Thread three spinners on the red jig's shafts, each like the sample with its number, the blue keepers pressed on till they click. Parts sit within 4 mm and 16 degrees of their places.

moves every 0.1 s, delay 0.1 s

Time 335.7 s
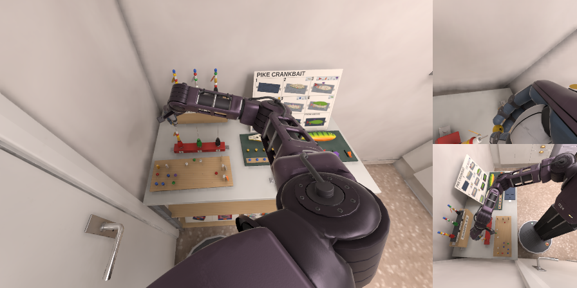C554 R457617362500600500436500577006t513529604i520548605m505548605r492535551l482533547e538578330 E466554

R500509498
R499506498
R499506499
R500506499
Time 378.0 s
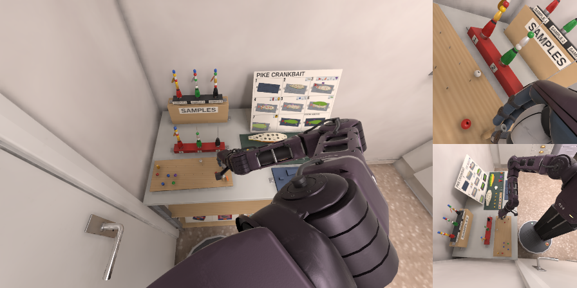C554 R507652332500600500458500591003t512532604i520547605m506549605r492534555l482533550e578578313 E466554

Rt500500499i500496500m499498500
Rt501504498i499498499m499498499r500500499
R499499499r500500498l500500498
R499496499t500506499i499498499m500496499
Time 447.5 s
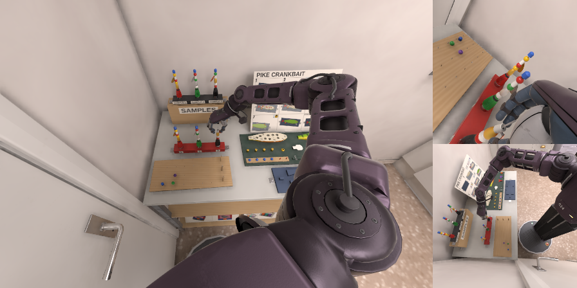C554 R501633366500600500400500501020t513523604i519556605m505556605r492534555l482533550e566558327 E466554

R493500507
R492499504
R493499502
hold
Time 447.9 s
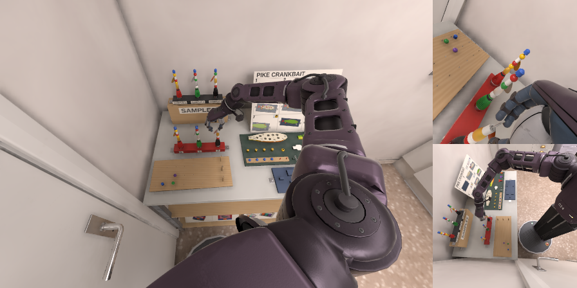C554 R498633368500600500400500501020t513523604i519556605m505556605r492534555l482533550e562559328 E466554

R498500499
R500498499e498497502
R501496499
R501494500
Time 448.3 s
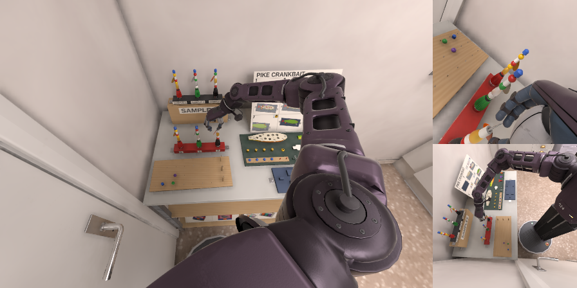C554 R497632369500600500400500501020t513523604i519556605m505556605r492534555l482533550e561559329 E466554

R501492500
R500492499
hold
hold
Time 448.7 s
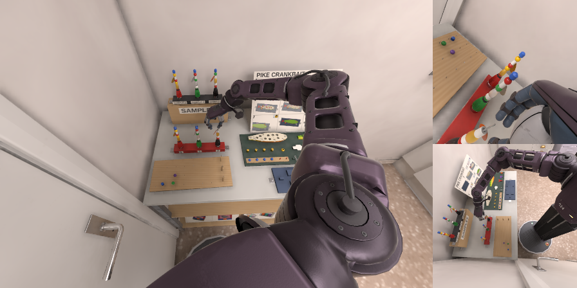C554 R498630369500600500400500501020t513523604i519556605m505556605r492534555l482533550e562557329 E466554

hold
R499493499
R499485499
R497472496
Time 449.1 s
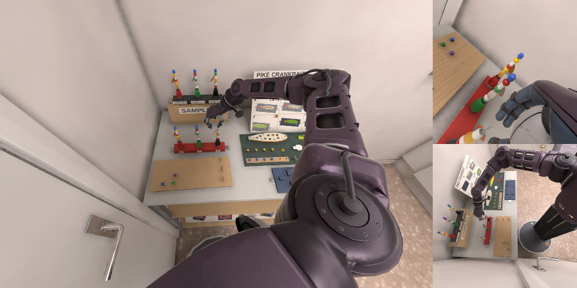C554 R498628369500600500400500501020t513523604i519556605m505556605r492534555l482533550e562557328 E466554

R492464490500499500500
R481470477
R471482465e500486501
R465495459
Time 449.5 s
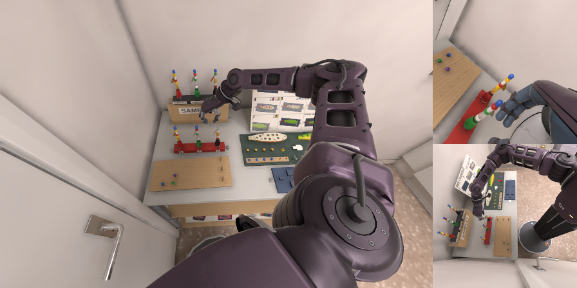C554 R492616363500600500400500500020t513523604i519556605m505556605r492534555l482533550e565551328 E466554

R464504458
R464510458
R465513459
R465515459
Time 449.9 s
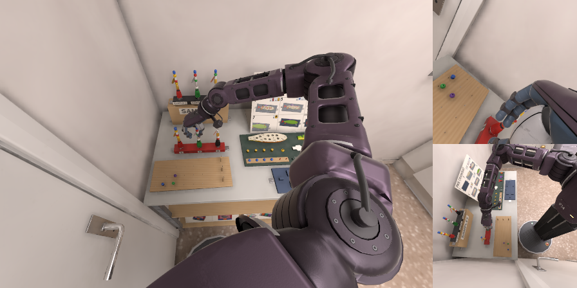C554 R477619345500600500400500500020t513523604i519556605m505556605r492534555l482533550e560549330 E466554

R465517459e466500511
R467522460e464508510
R469528463
R474536469
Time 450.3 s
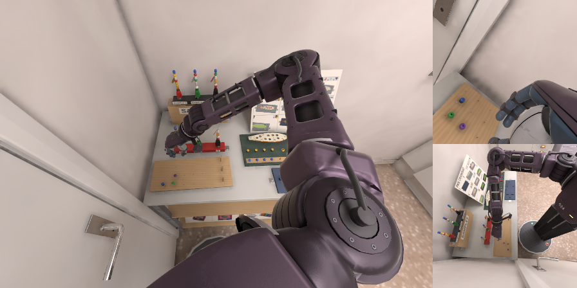C554 R463626328500600500400500499020t513523604i519556605m505556605r492534555l482533550e546548335 E466554

R479540476
R486544483
R491543489
R496533495
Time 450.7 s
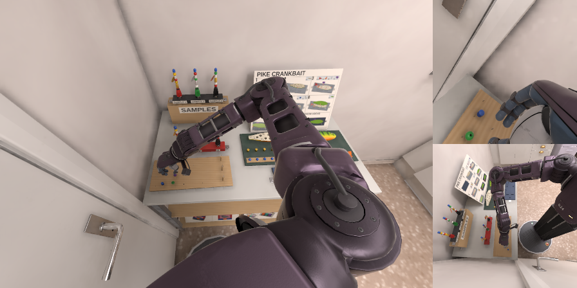C554 R455644319500600500400500499020t513523604i519556605m505556605r492534555l482533550e535565334 E466554

R499520499
R500509500
R501503499
hold
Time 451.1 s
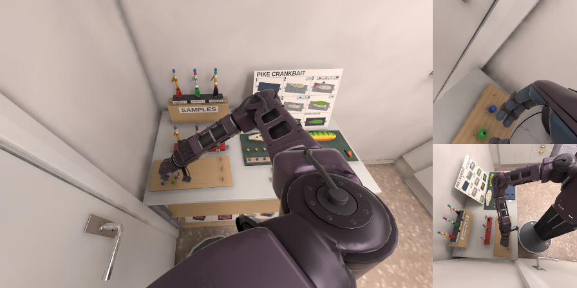C554 R454651318500600500400500500020t513523604i519556605m505556605r492534555l482533550e533573332 E466554

hold
R499503498
R499508497
R499514497
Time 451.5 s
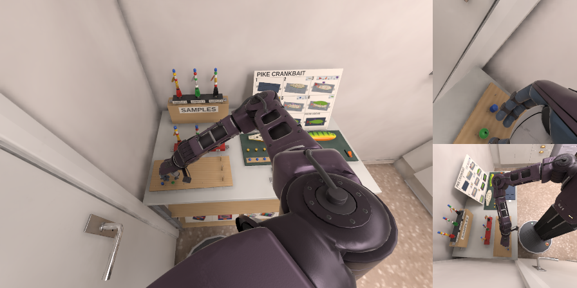C554 R454652318500600500400500500020t513523604i519556605m505556605r492534555l482533550e533573332 E466554

R499518497
R499515497
R499509498
R500504499
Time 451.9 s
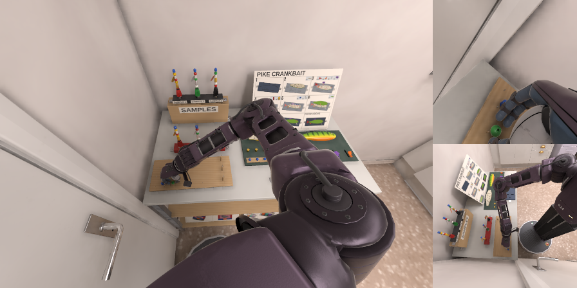C554 R454659317500600500400500500020t513523604i519556605m505556605r492534555l482533550e532578330 E466554

hold
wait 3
Rt500504501i500497501m500495500
hold
Rt500504500i500496500m500495500
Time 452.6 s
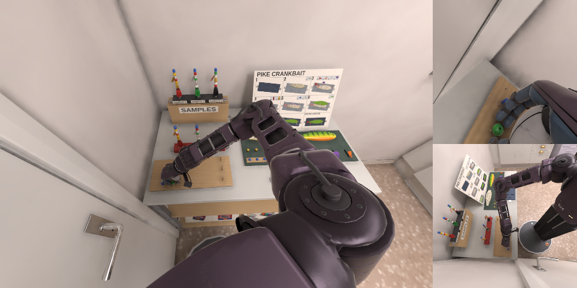C554 R454660317500600500400500500019t513523604i519555605m505555605r492534555l482533550e532579330 E466554

Rt500506500i500494500m500494500
Rt500503499i500497499m500499499
Rt500505499i500497499m500498499r500500498l500500499
Rt500506498i500497499m500498499l500500498
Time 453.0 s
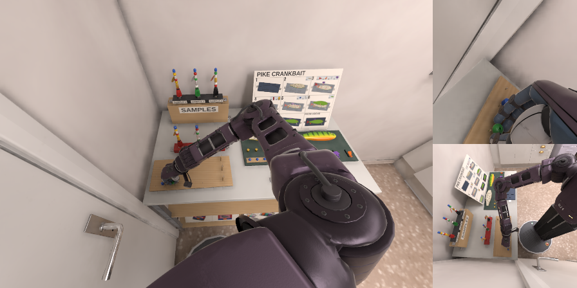C554 R454660317500600500400500500009t513528605i520550606m505549606r492534555l482533550e532579330 E466554

Rr500500498
Rt501504499r500500498l501500498
R499499499i499496499r500501498
R499497499
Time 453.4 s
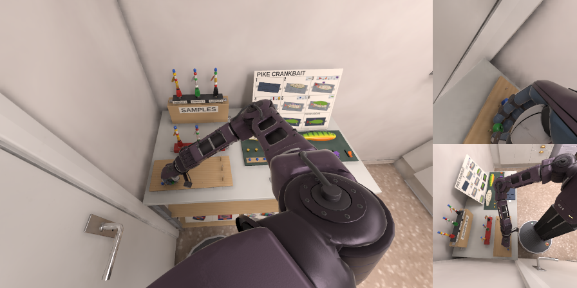C554 R454660317500600500400500500007t512530604i520550606m505548605r492534553l482533548e532579330 E466554

R500493499
R501486500
R503472502500502500500e506480506
R506460505500503500500
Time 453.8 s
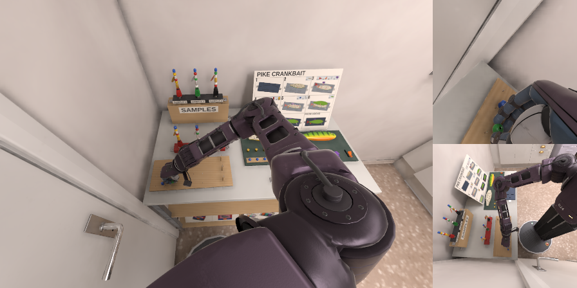C554 R454656317500600500400500500007t512529604i520549605m505548605r492534552l482533547e532577331 E466554

R512454512500504500500
R519454518500504499500
R526459524500505499500
R530465529500505500500
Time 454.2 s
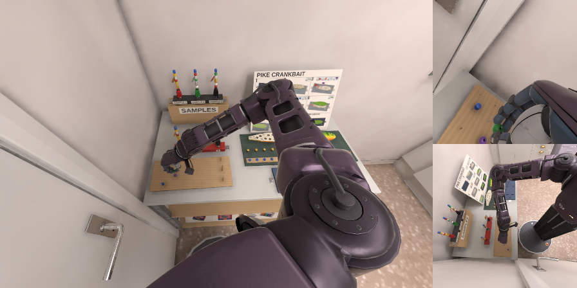C554 R459639323500600500400500505007t512529604i520549605m505548605r492534552l482533547e541564334 E466554

R534471533499505500500
R536475535499505500500e534471492
R536479536500505500500e533481489
R537481537500505499500e534492487
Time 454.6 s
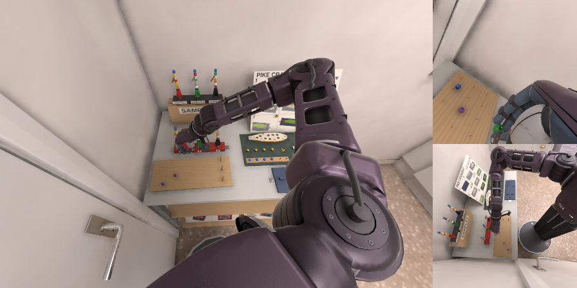C554 R473626337499600500401500513007t512529604i520549605m505548605r492534552l482533547e555551332 E466554

R538485537500505499500
R538486537500505500500
R536489535500505500500
R532493531500504499500
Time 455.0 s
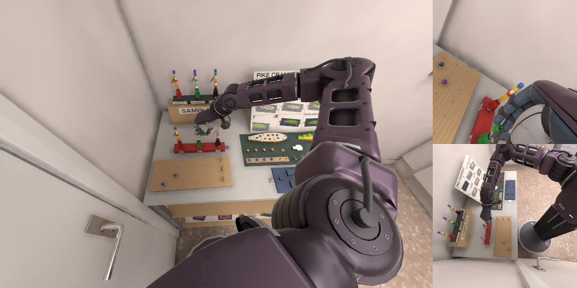C554 R490619354499600500402499521007t512529604i520549605m505548605r492534552l482533547e569549326 E466554

R523497523501503499500
R514499514501502499500
R506500506
R502500501500501500500
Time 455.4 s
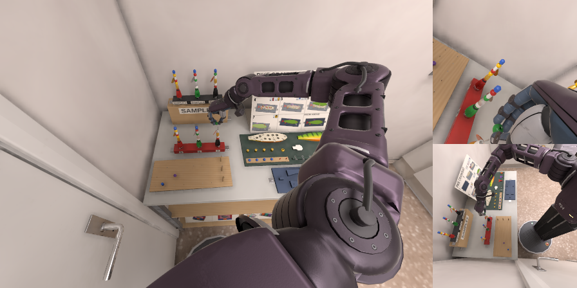C554 R501617364500600500403500525007t512529604i520549605m505548605r492534552l482533547e573550323 E466554

hold
hold
hold
hold
R499505499
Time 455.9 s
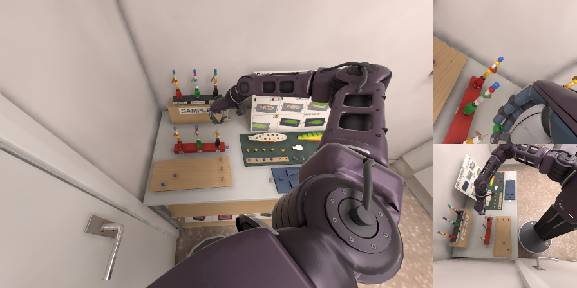C554 R501617365500600500404500526007t512529604i520549605m505548605r492534552l482533547e573550323 E466554

R499510499
R499509499
R499507499t502504499m500498499
R499506499
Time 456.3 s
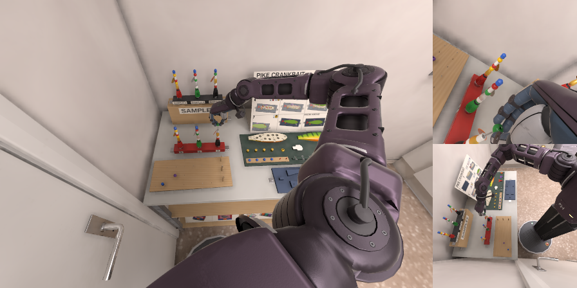C554 R501621365500600500404500526007t512529604i520549605m505548605r492534552l482533547e573551323 E466554

R499505499
R499506498
R499508498
R499509499e496500503
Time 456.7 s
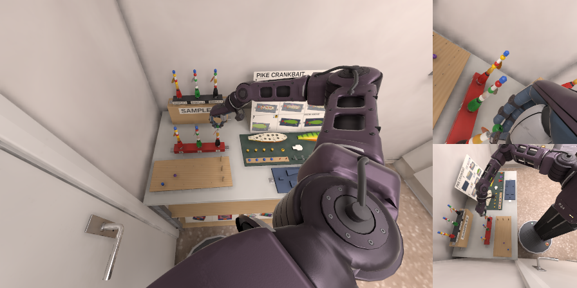C554 R501624365500600500404500526006t513529604i520549605m505547605r492534552l482533547e572552324 E466554

R499507499
R499504499
hold
hold
